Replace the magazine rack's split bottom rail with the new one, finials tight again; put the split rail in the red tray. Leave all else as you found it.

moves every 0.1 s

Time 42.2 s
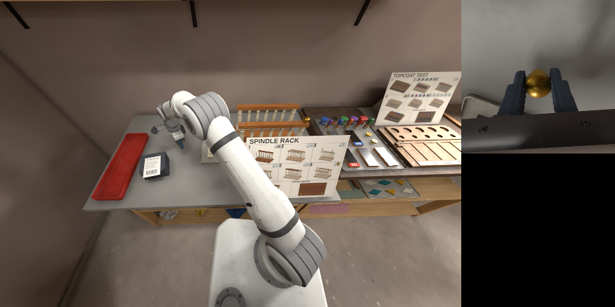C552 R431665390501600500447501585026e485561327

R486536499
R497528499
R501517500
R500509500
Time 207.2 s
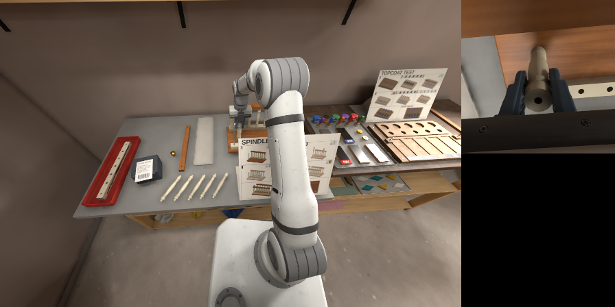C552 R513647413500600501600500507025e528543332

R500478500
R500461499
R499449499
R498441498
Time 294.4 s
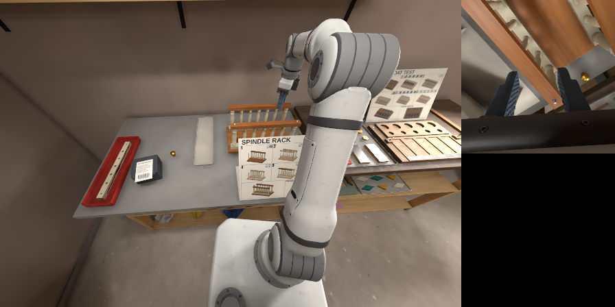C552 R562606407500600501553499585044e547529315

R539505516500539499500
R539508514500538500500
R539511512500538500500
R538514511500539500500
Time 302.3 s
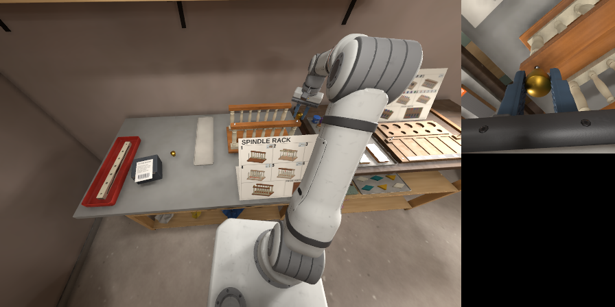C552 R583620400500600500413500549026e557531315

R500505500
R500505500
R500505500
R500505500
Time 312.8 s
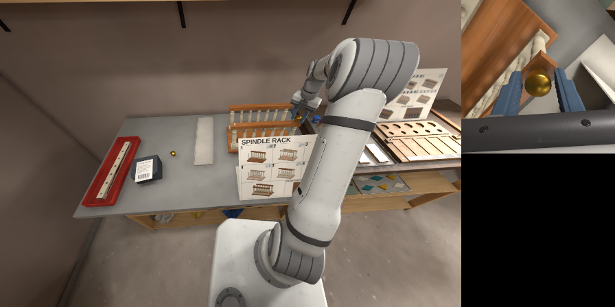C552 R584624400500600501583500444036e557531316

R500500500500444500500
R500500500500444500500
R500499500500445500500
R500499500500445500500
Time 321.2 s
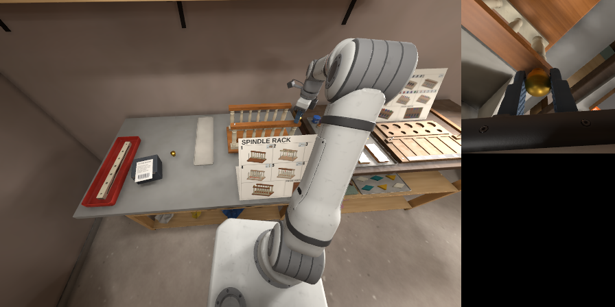C552 R584624400501600500568500574027e558531317

R500500500501555500500
R500500500501556500500
R500500500500556500500
R500500500500555501500
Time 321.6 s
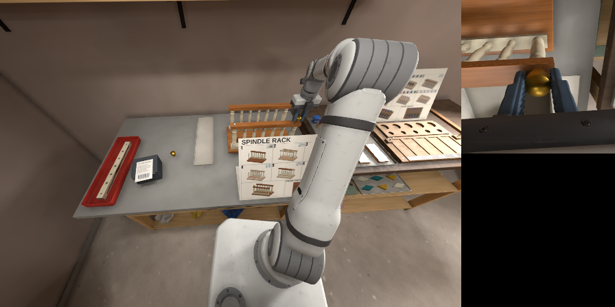C552 R584624400500600501600499510027e558531317

R500500500500555501500
R500500500500556501500
R500500500500556501500
R500500500500555501500
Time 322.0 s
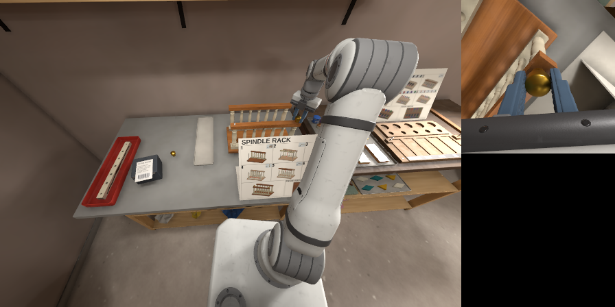C552 R584624400501600500566500425027e558531317

R500500500500555501500
R500500500500556500500
R500500500501556500500
R500500500500556500500
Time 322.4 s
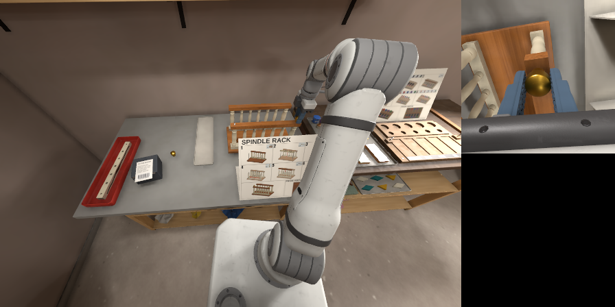C552 R584624400500600500489500401027e558531317

R500500500500555500500
R500500500500555500500
R500500500500556500500
R500500500500556500500
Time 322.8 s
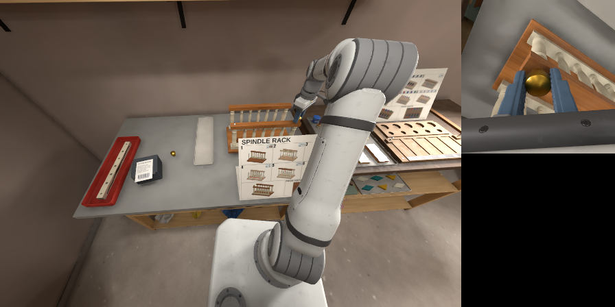C552 R584625400500600500419501442027e558531317

R500500500500555500500
R500500500500551500500
R500500500500532500500
R500500500500512500500
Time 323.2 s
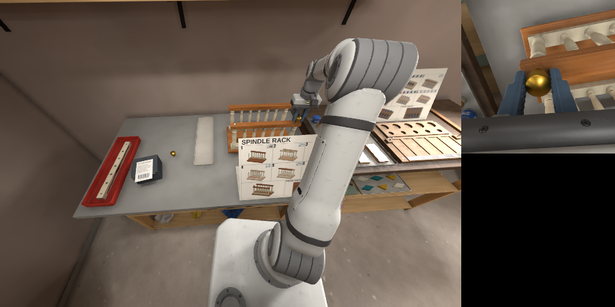C552 R584625400501600501400500506027e558531317

hold
hold
R500500500500476500510
R500500500500453500500
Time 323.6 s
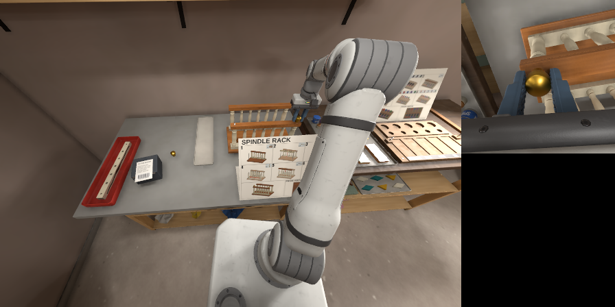C552 R584625400500600501400501495027e558531317

R500500500501445500500
R500500500501445500500
R500500499500445500500
R500500500500445500500
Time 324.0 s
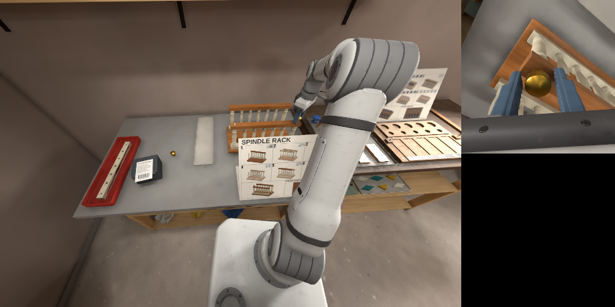C552 R584625400500600501436501423037e558531316

R500500500500444500500
R500500500500444499500
R500500500500445499500
R500500500500445500500
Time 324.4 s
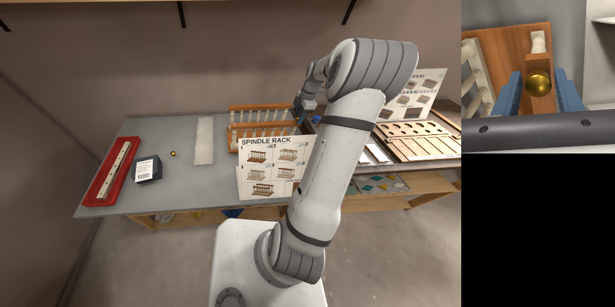C552 R584625400500600501515501401037e558531317

R500499500500444500500
R500499499500444500500
R499500499500445500500
R500500500500445500500
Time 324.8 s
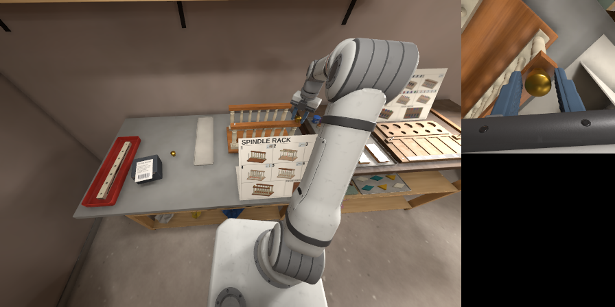C552 R584625400500600501583500445037e558531316

R500500500500445500500
R500500500500445499500
R500500500500444499500
R500499500500444500500
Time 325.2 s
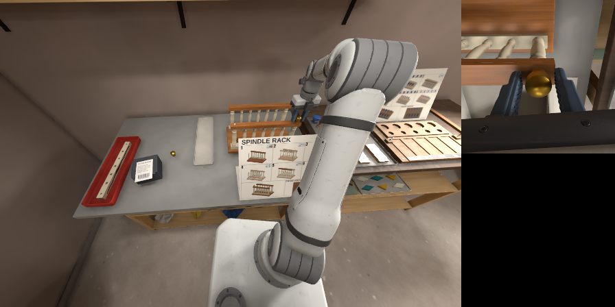C552 R584625400501600500597499525037e557531317

R500500500500445500500
R500500499500445500500
R500500499500444500500
R500499500501444500500
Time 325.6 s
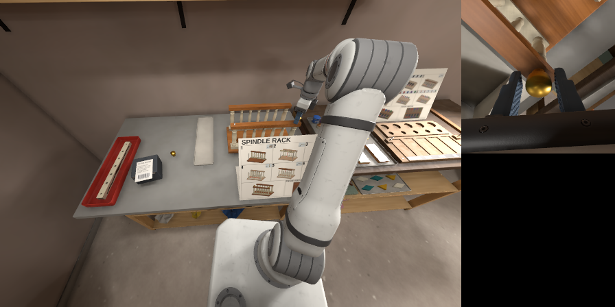C552 R584625400500600500546500589037e558531317

R500500500501445500500
R500500500500445499500
R500500500500445499500
R500499500500445500500
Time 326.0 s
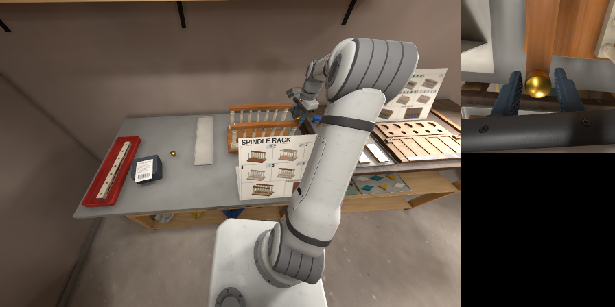C552 R584625400501600501465500594037e557531316

R500499500500444500500
R500500500500452500464
R500500500500491500500
R500500500500533500500
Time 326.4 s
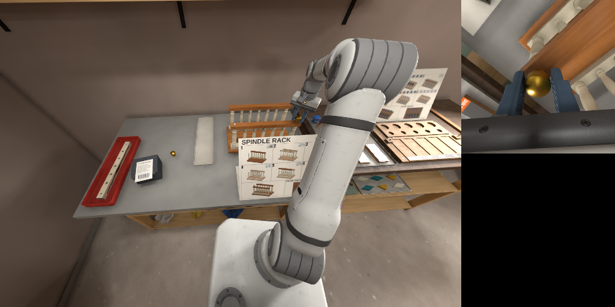C552 R584625400500600500422500562027e558531317

R500500500500552500500
R500500500500555500500
R500500500500555500500
R500500500500556500500
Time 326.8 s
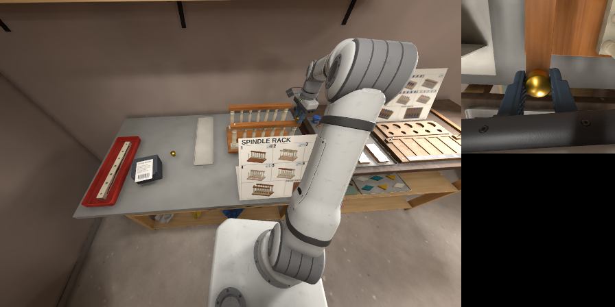C552 R584625400501600500490500600026e558532317

R500500500500556500500
R500500500500556500500
R500500500500555501500
R500500500500555501500
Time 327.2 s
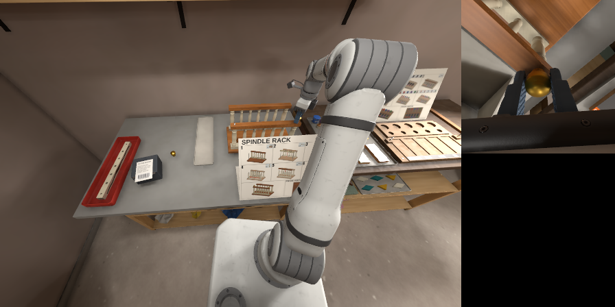C552 R584625400500600500567499574026e558532317

R500500500500556500500
R500500500500556500500
R500500500500555501500
R500500500500555501500
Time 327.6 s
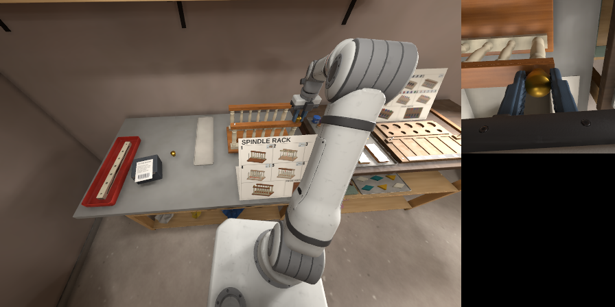C552 R584625400501600501600499499026e558531317

R500500500500556501500
R500500500500556501500
R500500500500555501500
R500500500500555501500
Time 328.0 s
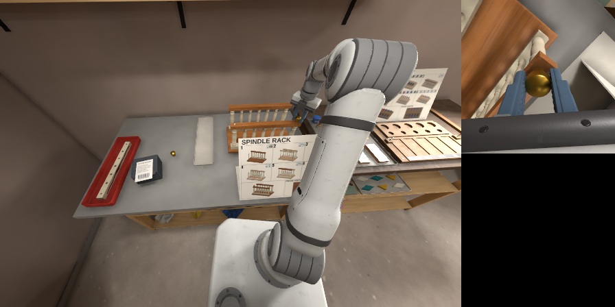C552 R584625400501600500574500433026e558532317

R500500500500556501500
R500500500501556501500
R500500500501555500500
R500500500501555500500
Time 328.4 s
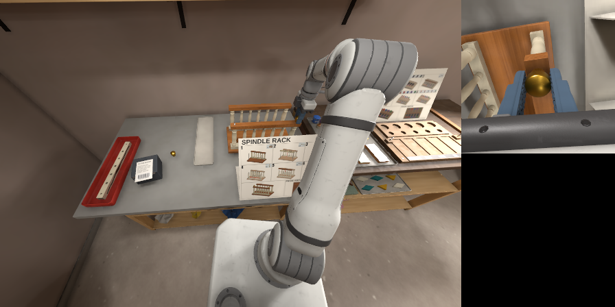C552 R584625400500600500489500401026e558532317

R500500500501556500500
R500500500501556500500
R500500500501555500500
R500500500500555500500
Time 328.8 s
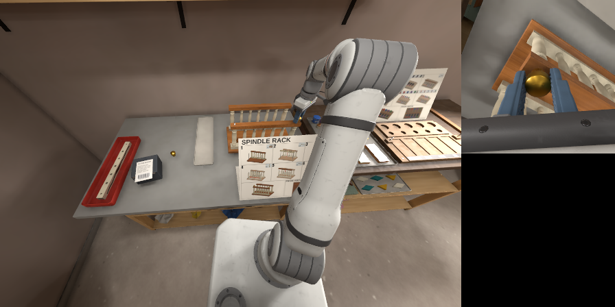C552 R584625400500600500419501441026e558532317

R500500500500556500500
R500500500500552500500
R500500500500532500500
R500500500500512500500
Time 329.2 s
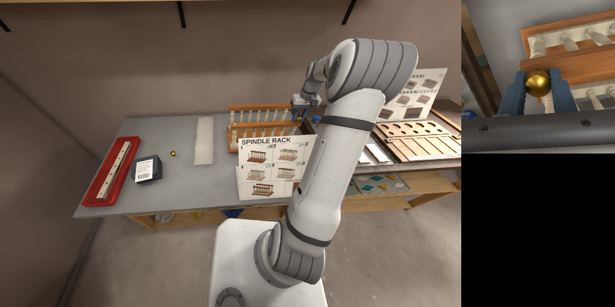C552 R584625400500600501400500506026e558532317

hold
hold
R500499500500477500510
R500499500501455500500
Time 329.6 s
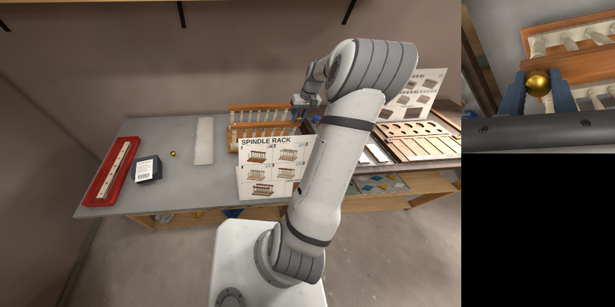C552 R584625400500600500400500495027e558532317

R500500500501447500500
R500500499500446500500
R500500500500446500500
R500500500500447500500
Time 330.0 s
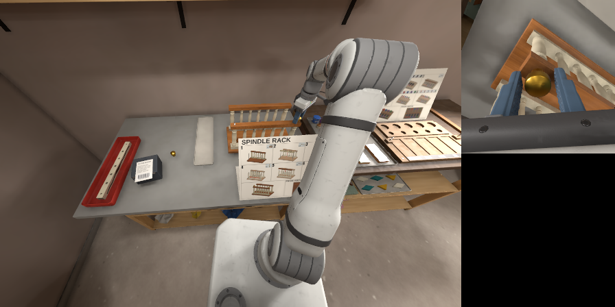C552 R584625400500600501434501425036e558531316

R500500500500447499500
R500499500500446499500
R499499500500446500500
R500500500500447500500
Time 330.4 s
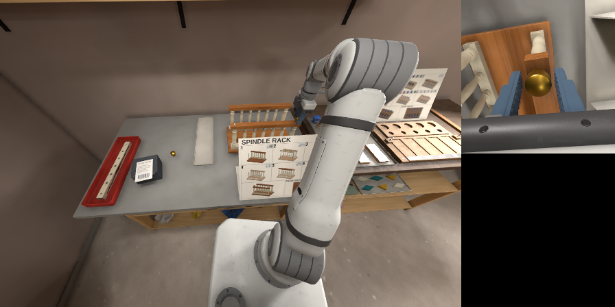C552 R583625400500600501509501400036e558531317

R500500500500447500500
R500500499500446500500
R500500499500446500500
R500500500500447500500
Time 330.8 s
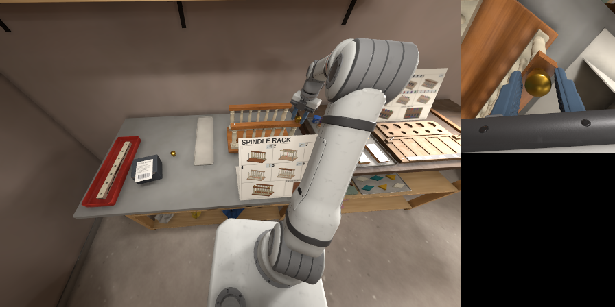C552 R584625400500600501578501438036e558531317

R500500500500447499500
R500500500500447499500
R500499500500446500500
R500499500500446500500
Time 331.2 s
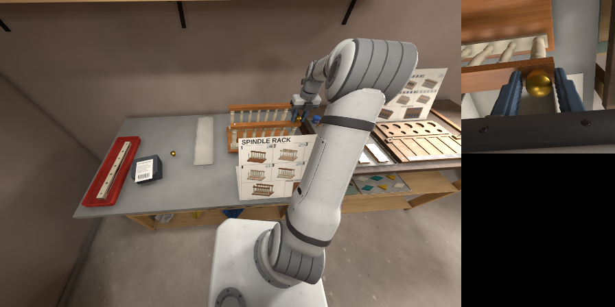C552 R584625400500600500599500513036e558532317

R500500500500447500500
R500500500500447500500
R500500500500447500500
R500500499500446500500
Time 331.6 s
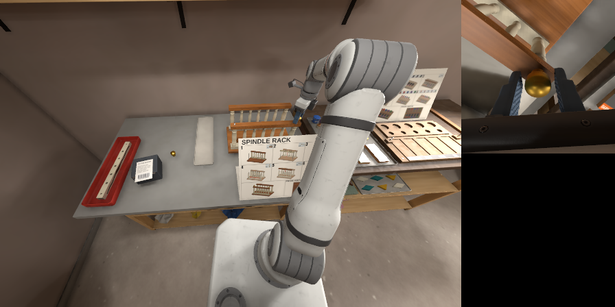C552 R584625400500600500560500580036e558532317

R500500499501446500500
R500499500501454500464
R500499500500492500500
R500500500500531500500
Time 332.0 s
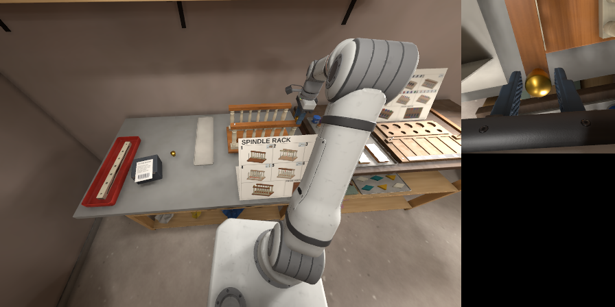C552 R584625400500600501511499599036e558531317

R500500500500550500500
R500500500500553500500
R500500500499553500500
R500500499499554500500
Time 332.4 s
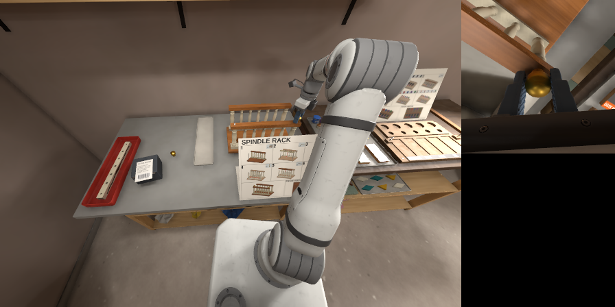C552 R584625400500600501577499564026e558531317

R500500499500554501500
R500500499500554501500
R500500499500553501500
R500500499500553501500
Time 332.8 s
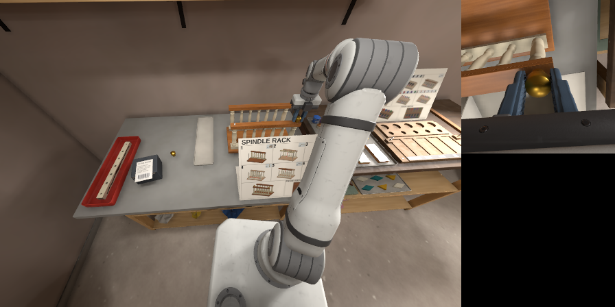C552 R584625400501600501599499488026e557531316

R500500499500554501500
R499500499500554501500
R499500499500554501500
R499500499500553501500
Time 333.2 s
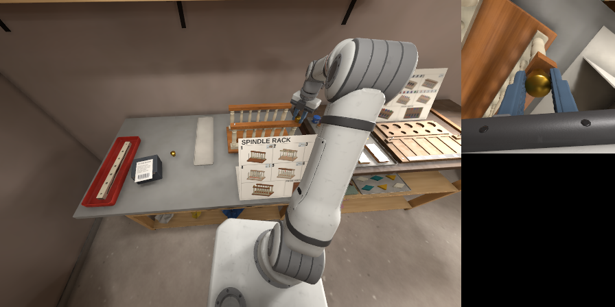C552 R584625400501600501560500420026e557531317

R499500500500553501500
R499500500501554501500
R499500500501554501500
R499500500501553501500
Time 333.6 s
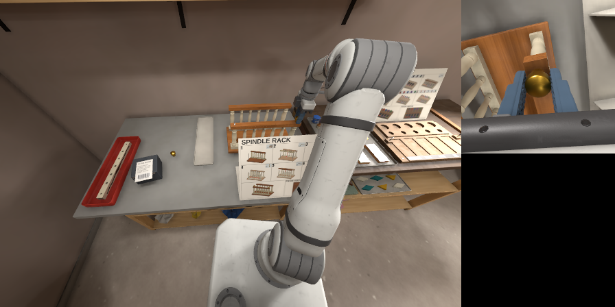C552 R584625400501600500484500401026e557532317

R499500500501553501500
R499500500501554501500
R499500500501555500500
R500500500500489500500
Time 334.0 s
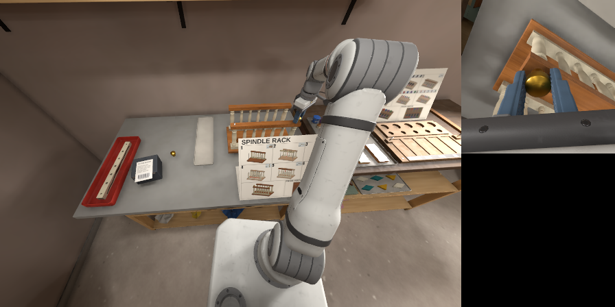C552 R583625400500600501418501442027e557531317

hold
hold
hold
hold
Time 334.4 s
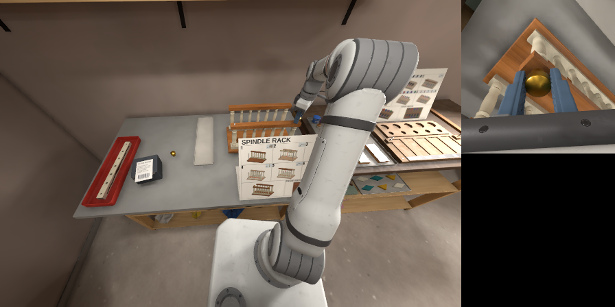C552 R584625400500600501438501422026e558531317

R500500500499514500500
R500500500499527500500
R500500500500522500500
hold
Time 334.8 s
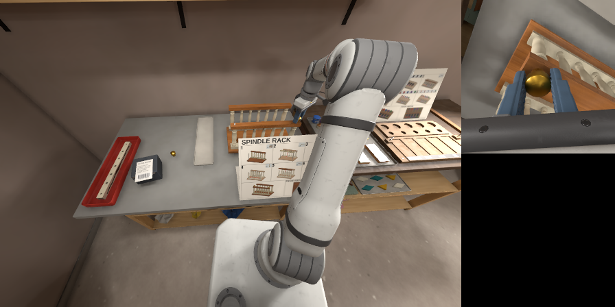C552 R584625400500600500421501439027e558532317

hold
hold
hold
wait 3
R501500500500501500516
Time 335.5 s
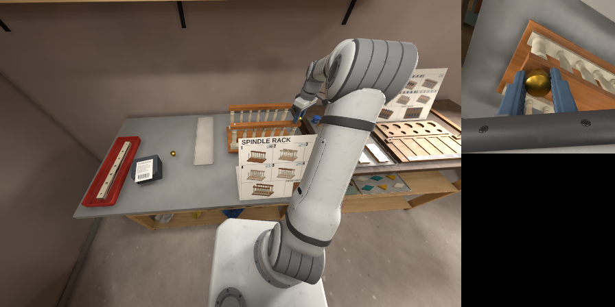C552 R584625400500600501420501440027e558532317

hold
hold
hold
R499495500
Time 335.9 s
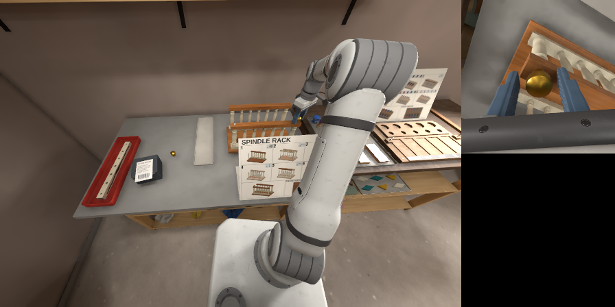C552 R584625400500600501420501441043e558532317

R499487500
R500477499
R500468499
R496464499500499500500
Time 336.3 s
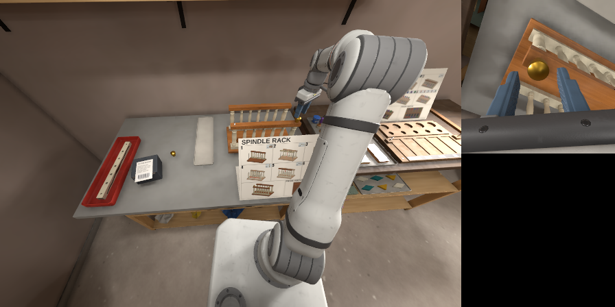C552 R584614400500600501420501441043e557530314

R487465499500497500500
R472470498500490500500
R456478495499480500500
R447487494499471500500
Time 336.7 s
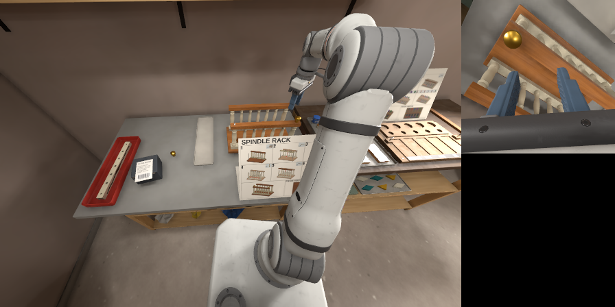C552 R569602398501600500434501425043e551526309

R447495495500464501500
R451501495500461501500
R453504495500461500500
R453506495500461500500
